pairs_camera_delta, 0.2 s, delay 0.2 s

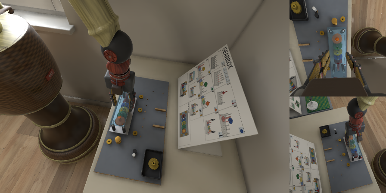R -93 30 577, -7 57 82, -98 -17 3, 58. Base. Camera 606, 6 -57 -82

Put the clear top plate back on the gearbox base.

position x=+0 y=+4 z=+8 grip=-9 | base forward=+0 left=+0 turn_left=+0.0
